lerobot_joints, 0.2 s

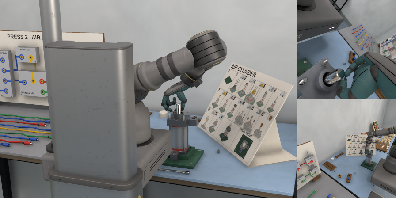R joints 101 63 87 125 -29 67 -88, 320 -59 954, 0 0 -100, -8 100 0, 4, tips 14 27 91, 15 49 92, 6 38 54. Torso joints 583. Base. Camera -1058 -487 1414, 90 34 -27, 35 -94 -2
{"j1.pos": 101.4, "j2.pos": 62.7, "j3.pos": 87.3, "j4.pos": 125.0, "j5.pos": -29.5, "j6.pos": 67.1, "j7.pos": -88.5, "grip.pos": 5, "thumb_x.pos": 14.5, "thumb_y.pos": 26.6, "thumb_z.pos": 90.8, "index_x.pos": 15.1, "index_y.pos": 49.2, "index_z.pos": 92.1, "middle_x.pos": 5.7, "middle_y.pos": 37.6, "middle_z.pos": 53.8, "t1.pos": 582.6, "forward.pos": 0.0, "left.pos": 0.0, "turn_left.pos": 0.0}

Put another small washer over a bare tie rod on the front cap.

{"j1.pos": 101.7, "j2.pos": 62.5, "j3.pos": 88.0, "j4.pos": 124.9, "j5.pos": -29.1, "j6.pos": 67.6, "j7.pos": -88.4, "grip.pos": 0, "thumb_x.pos": 14.6, "thumb_y.pos": 31.2, "thumb_z.pos": 88.9, "index_x.pos": 15.7, "index_y.pos": 44.6, "index_z.pos": 90.0, "middle_x.pos": 5.7, "middle_y.pos": 37.6, "middle_z.pos": 53.9, "t1.pos": 582.6, "forward.pos": 0.0, "left.pos": 0.0, "turn_left.pos": 0.0}
